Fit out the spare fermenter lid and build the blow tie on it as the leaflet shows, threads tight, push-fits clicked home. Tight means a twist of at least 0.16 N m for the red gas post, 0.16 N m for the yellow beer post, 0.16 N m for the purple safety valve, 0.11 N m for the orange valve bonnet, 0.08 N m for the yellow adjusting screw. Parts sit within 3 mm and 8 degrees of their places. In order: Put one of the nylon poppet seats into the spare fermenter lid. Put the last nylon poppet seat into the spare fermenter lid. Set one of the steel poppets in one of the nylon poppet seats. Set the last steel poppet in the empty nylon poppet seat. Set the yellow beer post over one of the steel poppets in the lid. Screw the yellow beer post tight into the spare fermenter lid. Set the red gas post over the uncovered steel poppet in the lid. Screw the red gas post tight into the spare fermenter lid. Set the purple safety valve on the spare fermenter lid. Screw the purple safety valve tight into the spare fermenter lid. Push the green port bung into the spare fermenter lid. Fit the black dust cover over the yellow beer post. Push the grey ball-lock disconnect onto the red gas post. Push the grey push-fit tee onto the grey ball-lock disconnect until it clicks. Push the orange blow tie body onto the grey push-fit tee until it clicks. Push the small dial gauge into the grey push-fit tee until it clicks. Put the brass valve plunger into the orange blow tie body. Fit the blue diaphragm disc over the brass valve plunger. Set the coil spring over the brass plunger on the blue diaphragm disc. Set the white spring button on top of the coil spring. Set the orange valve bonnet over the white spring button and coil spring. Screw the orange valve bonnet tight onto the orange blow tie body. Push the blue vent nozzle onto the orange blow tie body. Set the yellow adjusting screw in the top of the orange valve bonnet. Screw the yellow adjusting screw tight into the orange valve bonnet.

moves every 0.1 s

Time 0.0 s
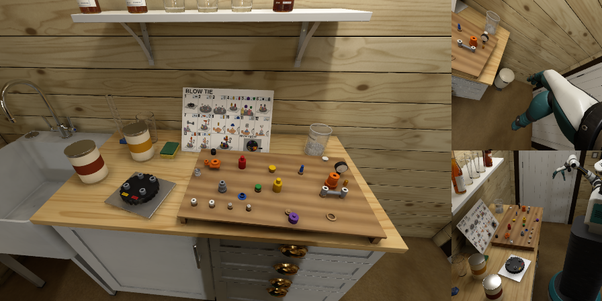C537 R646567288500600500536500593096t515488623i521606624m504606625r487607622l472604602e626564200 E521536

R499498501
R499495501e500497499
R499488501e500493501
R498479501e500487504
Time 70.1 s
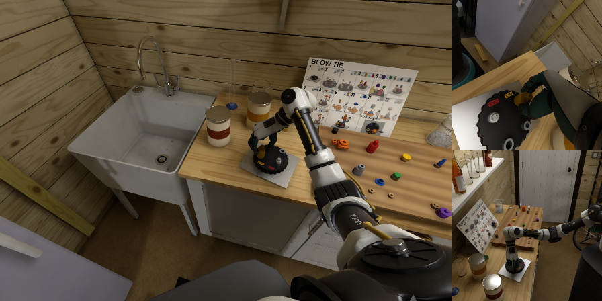C548 R536640376500600500400499492025t515525625i524565626m506565626r490540566l479539559e570608304 E479548

R500498498t500503499i499498499m500498499
Rt501511497i499496498m500496497r500500498l500500499
Rt502518495i499493497m499493496r500500497l500500497
Rm499492496r500500497
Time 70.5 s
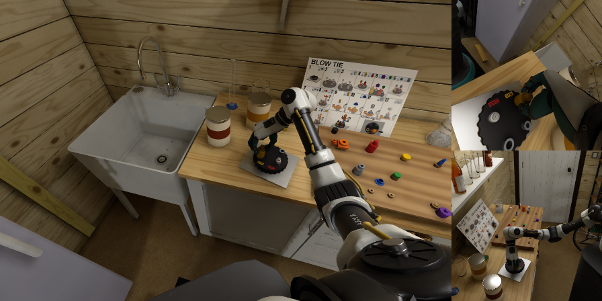C548 R536640376500600500400500492022t515527624i524564625m506565625r490540564l479539557e569608305 E479548

R500498499500505499500t501516496i498491498m500491497r500500497l501500497
R500498499500522499500m500491497r500500497
R500498499500540499500r500500497l501501498
R500498498501549500500r500500497l500500498
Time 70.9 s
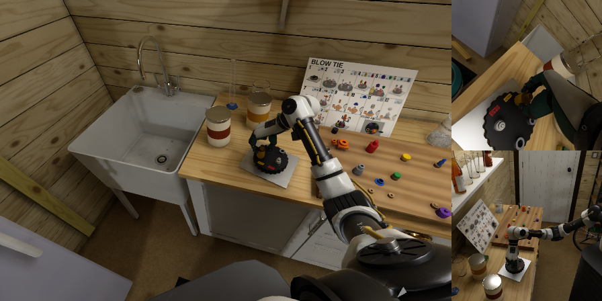C548 R536640376501600499404501529022t515527624i524564626m506565625r490540560l479540554e574611299 E479548

R500498499501551500500
R500498499501551500500i499491497r500501497l500500498
R500499499500551500500
R499499499500551500500
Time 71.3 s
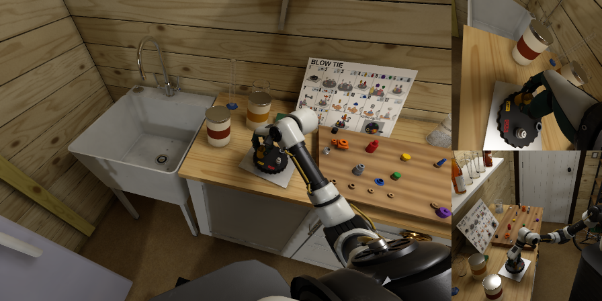C548 R536640376500600500447500585022t515527624i524564625m506565626r490541557l479540552e574619287 E479548

R500498499500551499500r500501499l500501499
R500498499500551499500
R500498499500552499500
R500498498500551499500r499501499l500501499
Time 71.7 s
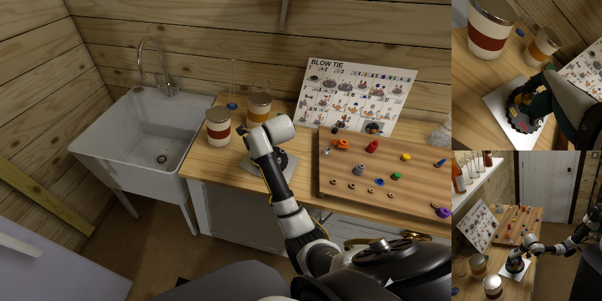C548 R537640376499600500517500598022t515527624i524564625m506565626r490542556l478541551e552628283 E479548

R500498498500551499500
R500498498500551499500
R500498498499551499500
R500498498499551499500
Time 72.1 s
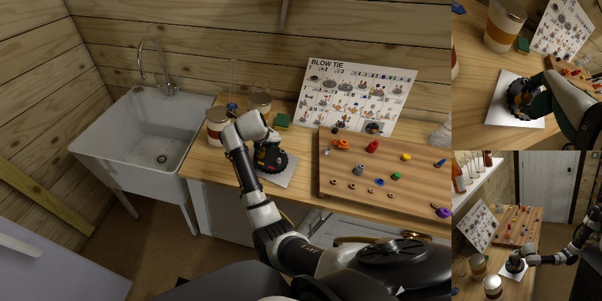C548 R537640376499600500578501562022t515527624i524564625m506565626r490542556l478542551e533625287 E479548

R500498498500547499500t501511497i499493498m500494497r500501500
R499498498500528499500t500503499i500498499m500498499r500501500
R500497498500504500500t500499500i500501500m500501500r500499500
R500498498499476500500t500497500i500504500m500503500r500499500
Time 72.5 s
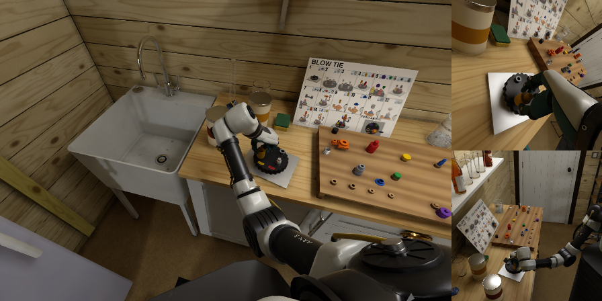C548 R537640376500600500592500539025t515526624i525566625m506566626r490542556l478542550e527621293 E479548

R500498498500454500500t500495500i499506500m500506500l500500501
R500498499500444500500t500494500i499507500m500507500r500499502l500499503
R500498499501442500500t500497500i499504500m500504500r500499506l501497504
R499498500501443500500r500499505l500499504
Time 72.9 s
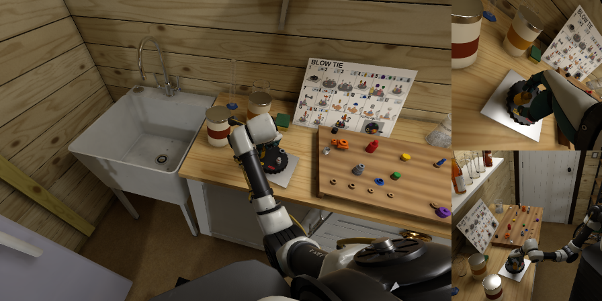C548 R537640376500600500538500592037t515521624i524572625m506573626r490541560l478539554e539627285 E479548

R499498500500444500500t500501500r500501505l500500502
R499498499500446500500r500500505l501500502
R499498499500446501500l501500502
R498498499500447501500
